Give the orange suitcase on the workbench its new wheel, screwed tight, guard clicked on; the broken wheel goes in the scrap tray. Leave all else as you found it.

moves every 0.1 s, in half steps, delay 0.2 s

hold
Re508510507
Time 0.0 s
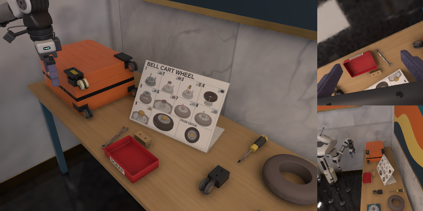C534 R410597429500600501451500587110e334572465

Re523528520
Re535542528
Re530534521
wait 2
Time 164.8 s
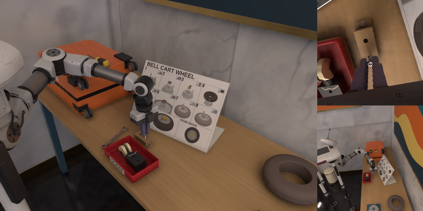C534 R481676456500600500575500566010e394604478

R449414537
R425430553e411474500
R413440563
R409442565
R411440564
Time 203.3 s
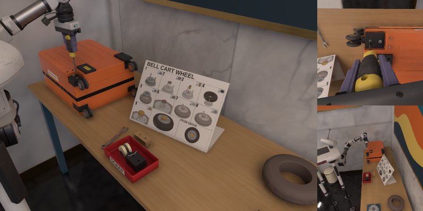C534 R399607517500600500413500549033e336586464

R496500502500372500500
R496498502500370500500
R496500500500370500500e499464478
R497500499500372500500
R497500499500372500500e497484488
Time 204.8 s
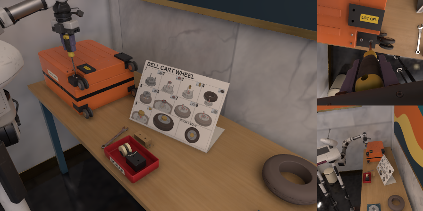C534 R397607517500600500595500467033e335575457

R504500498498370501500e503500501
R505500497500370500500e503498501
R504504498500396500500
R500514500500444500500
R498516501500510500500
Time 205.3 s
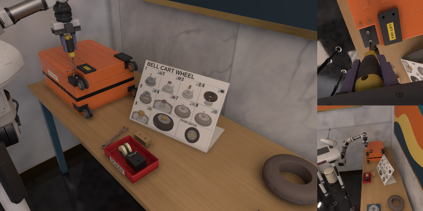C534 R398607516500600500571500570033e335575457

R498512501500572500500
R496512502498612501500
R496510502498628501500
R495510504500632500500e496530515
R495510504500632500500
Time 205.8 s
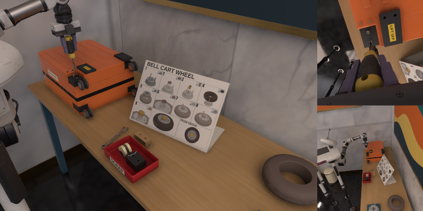C534 R398608516500600501582500557033e334578458

R496510506500632500500
R498510505500630500500
R498510505500630500500e500510504
R500510504500632500500e499506503
R500510504500632500500e501502502
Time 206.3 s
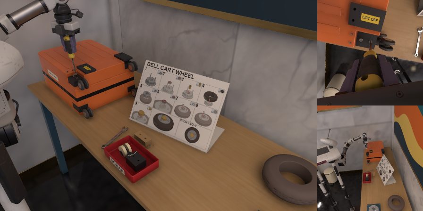C534 R398608517501600500588500452033e334585462

R503510505501632502500e502504504
R503510505500630500500e503510505
R503510505500630500500e501502502
R502510504500632500500e501506502
R504510503500632500500e501504502
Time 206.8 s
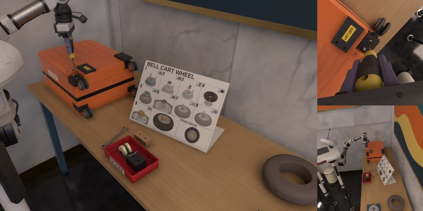C534 R398608517500600500496500400033e335585462

R503510501500632500500e501504502
R503510501500630500500e500508504
R502510499500630500500e497502499
R502510499500632500500e498504501
R502510499500632500500e498512505
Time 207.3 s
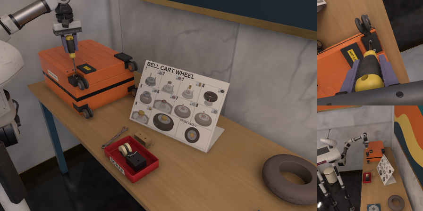C534 R399609518500600500409500459033e335585463

R502512499500632500500e499526512
R500512500498604501500
R500510500498558501500
hold
hold
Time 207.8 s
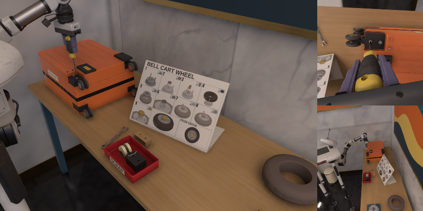C534 R399609517500600500420499559033e336587464

hold
R500502500499502498500
R498494501499496498500
R499492503500454500500
R499492503498406501500
R499496503498378501500
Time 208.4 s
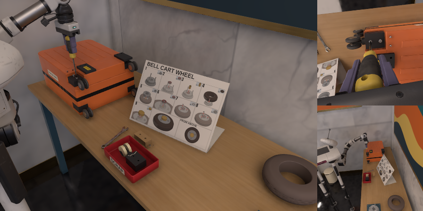C534 R399608517500600500424500565033e336588464

R499500503500372500500
R499500503500370500500
R496498502500370500500
R495498503500370500500
R496498502500372500500e500462478
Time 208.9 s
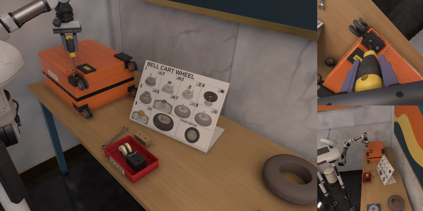C534 R399608518500600500403500475033e336582461

R497500499500372500500e499472483
R496498497500372500500e498486490
R496500497500370500500e496500497
R497500499500370500500e497500499
R499500498500370500500e497498499
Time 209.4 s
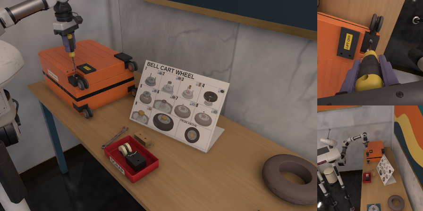C534 R398607518500600500479500402033e335575457

R498500496500372500500e496498497
R498500496498372501500e498506501
R500500496498370501500e499500498
R503500496500370500500e498502501
R503498496500370500500e501494497
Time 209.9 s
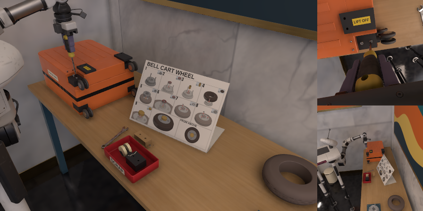C534 R397607517500600500578500438033e335575457

R503500496500372500500e500500500
R502500499500372500500e501496497
R504500498500372500500e500506504
R502500499500378500500
R502510499498420501500
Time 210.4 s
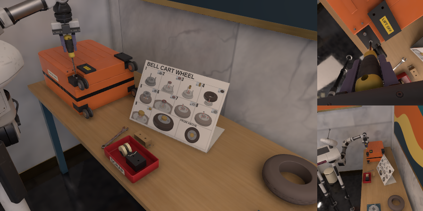C534 R398608516500600500590500543033e335575457

R500516500498474501500
R500514500500542500500
R496512502500594500500
R495512503500624500500
R495510503500630500500
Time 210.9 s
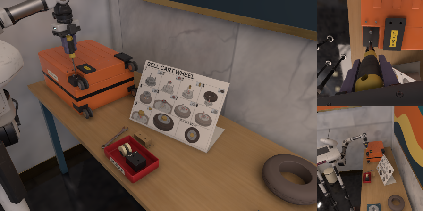C534 R398609516500600501561499579033e334575457

R497510504500630500500
R498510505498632501500
R498512505500632500500
R498512505500632500500e498514505
R498512505500630500500e498504501
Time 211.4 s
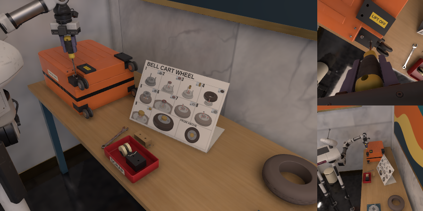C534 R398609517500600500599500484033e334583461

R501512506500630500500e502508504
R501512506500630500500e501504502
R503512505500632500500e502506504
R502512504500632500500e500498500
R504512503500632500500e501504502
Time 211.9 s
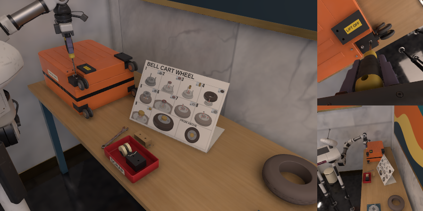C534 R398609517501600500529500404033e334585462

R504512503500630500500e500510504
R504512503500630500500e501504502
R504512503500632500500e499506503
R503512501500632500500e497502499
R503512501500632500500e498504501
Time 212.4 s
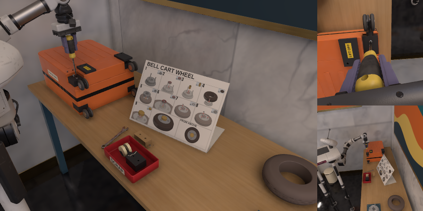C534 R398609518500600500427500431033e335585463

R502512499500630500500e498514505
R502512499500630500500e499526512
R502512499500622500500e500530513
R500512500497582499500e496522506
R500512500497536499500e497512504
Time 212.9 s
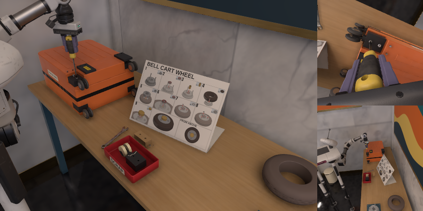C534 R399609517500600500406499534033e336586463

hold
hold
R501502502498504501500
R501492502498496501500
R501490502500454500500
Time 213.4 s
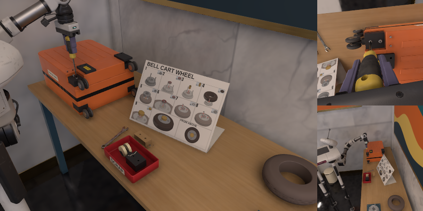C534 R399609517500600500424500565033e336588464

R498492501500406500500
R497498504500378500500
R497500504500372500500
R497498504500370500500
R496498502500370500500
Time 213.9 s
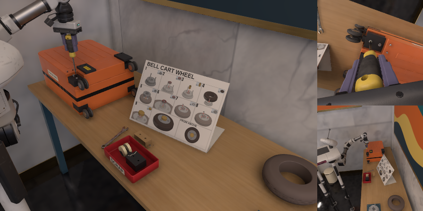C534 R399608517500600499402500519033e336585463

R496500502500370500500
R498500501500372500500
R497500499500372500500
R496498500500370500500e498484487
R495500498500370500500e496496495
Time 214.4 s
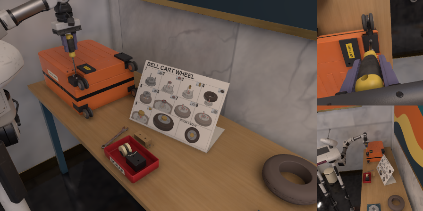C534 R398608518500600500439500420033e336578459

R496500497500372500500e496504500
R498500496500372500500e497500499
R500500496500370500500e499500498
R500498496500370500500e498496496
R500498496500372500500e499498498
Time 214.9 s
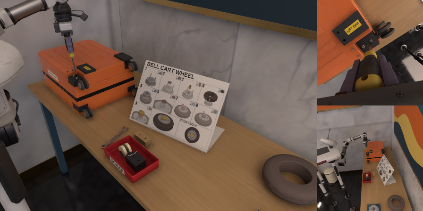C534 R397608517500600500544500410033e335576457

R501500497500372500500e499504503
R501502497498370501500e500500500
R503500496498370501500e501500502
R504498498500370500500e501494497
R504500498500372500500e501502502
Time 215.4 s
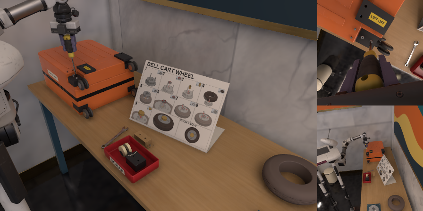C534 R397608517500600500600500500033e334576457

R504502500500380500500e502498499
R502510499500420500500
R502516499500472500500
R497514499500536500500
R496512502498582501500
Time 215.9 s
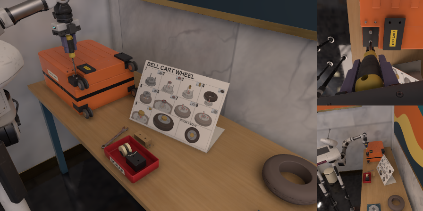C534 R398608516500600500554500584033e335575457

R496512502498606501500
R496510502498612501500
R496510502500614500500e497524512
R495510504498614501500
R495510504498612501500
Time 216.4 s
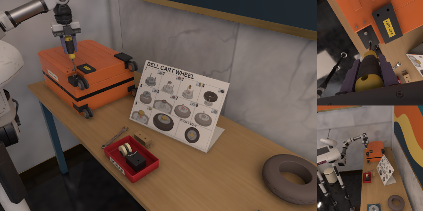C534 R398609516500600501593499538033e334580459

R496510506498612501500
R498510505500612500500e499516507
R498510505500610500500e498504501
R499510503501592502500
R500510504501574502500
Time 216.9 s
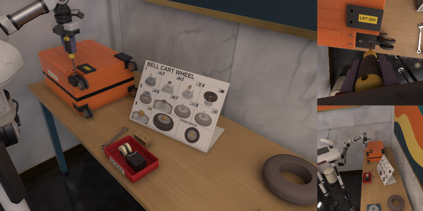C534 R398609517501600500584499446033e334585462

R500510504501562502500
R500510504500560500500e500502500
R500510504500560500500e497490493
R499510503500560500500
R500510504501558502500
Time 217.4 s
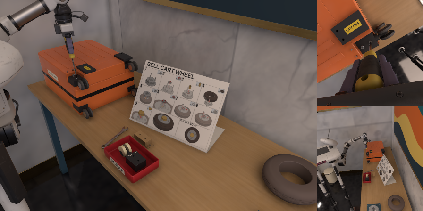C534 R398609517501600500535500406033e334586462

R500510504501558502500
R500510504500560500500e499508503
R500510504500560500500e497494495
R501510502500558500500e497494495
R501510502501558502500e497504499
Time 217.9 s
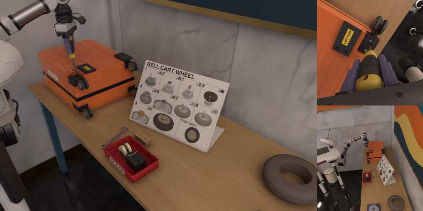C534 R398609518500600500486500401033e335586463

R501510502500560500500e498514505
R502510504500560500500
R502510504500560500500e499508503
R502510504500560500500e497494495
R501510502500560500500e495494494
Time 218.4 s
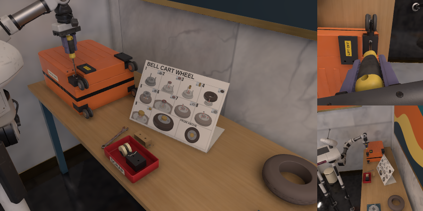C534 R398609518500600500441500420033e335586463

R501510502502558499500
R501500502500488500500
hold
hold
hold
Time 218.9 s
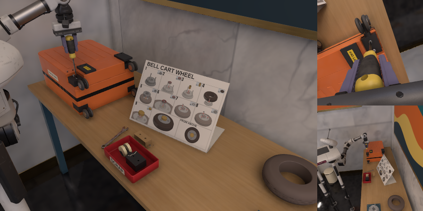C534 R399609518500600500418500443033e335584462

hold
R500504500502508499500
R499506498502514499500
R499506498502516499500
R500508500499514498500
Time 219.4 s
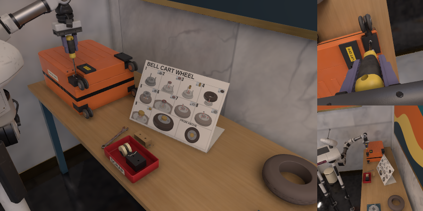C534 R399609518500600499422499437033e335584462

R501508502500512500500
R501508502500512500500
R501508502500512500500
R501508502499512498500
R501508502500512500500
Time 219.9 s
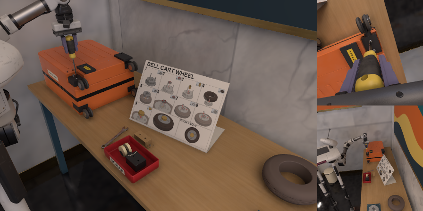C534 R399609517500600500416500446033e335584462

R500508500500512500500
R502508499500516500500
R501500502500500500500
hold
hold
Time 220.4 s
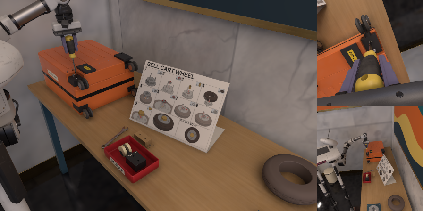C534 R398609517500600500413500450033e335585462

hold
hold
R500504500502502499500
R499506498504504498500
hold
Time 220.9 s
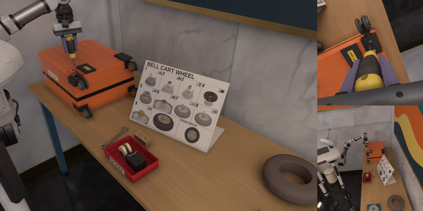C534 R399609517500600499414500450033e335585463

R500506500502504499500
hold
hold
R501488502501500502500
R501472502501490502500
R497468504503456501500
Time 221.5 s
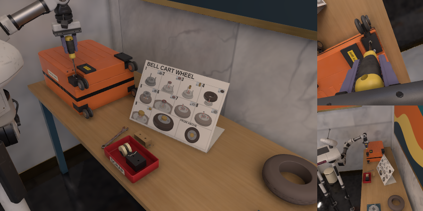C534 R398609517501600500413501450033e334585462

R494482505502416499500
R491498509500390500500
R492502511500384500500
R493498508500382500500
R492498506500380500500
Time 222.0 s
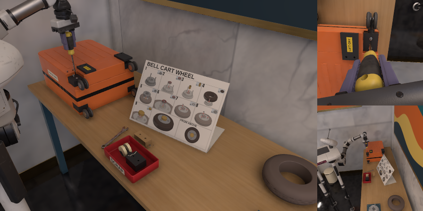C534 R397605519500600501455501411033e336580460

R490500507500380500500
R491500509500382500500e502490495
R490498507500382500500e501494497
R492500506500380500500e501502502
R492500506500380500500e500500500
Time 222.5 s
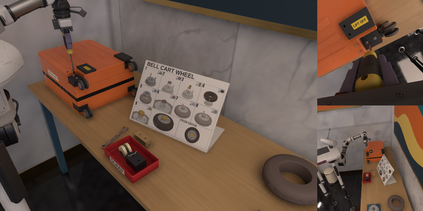C534 R395605521499600500553501415033e337574457

R494500507500382500500e503494496
R493500508500382500500e503498501
R494500505500380500500e502498499
R495500504500380500500e499504503
R496498502498380501500e500500500
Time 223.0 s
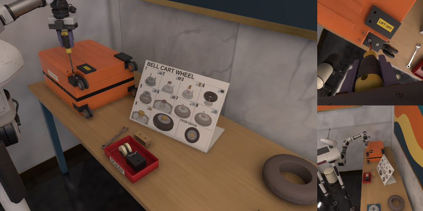C534 R393605522499600500600501501033e337573457

R500498500500382500500e500498500
R500500500500380500500e497502499
R502500499500380500500e499500498
R500500500498380501500e499506503
R500500500498382501500
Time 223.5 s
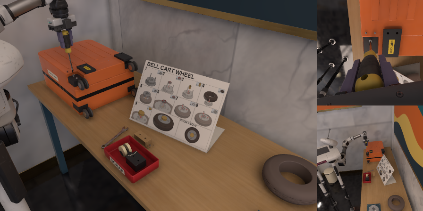C534 R393605523500600500550500587033e337574457

R502500499500388500500
R502500499500426500500
R500498500
hold
R500500500500500500500
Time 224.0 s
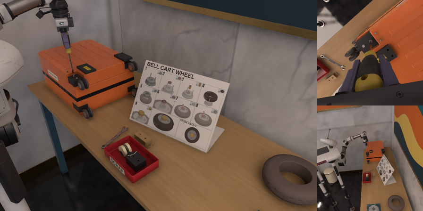C534 R393605522501600499469501595033e337571456

hold
hold
R500508500
R500516500
R500518500
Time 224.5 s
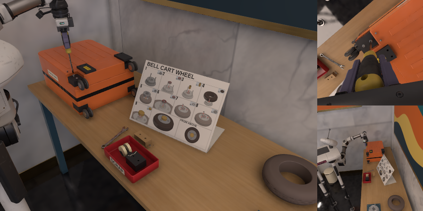C534 R393605523501600499469501595033e337571456

R500514500500506500500
R500510500500546500500
R500508500499592498500
R500508500497620499500
R500506500497626499500
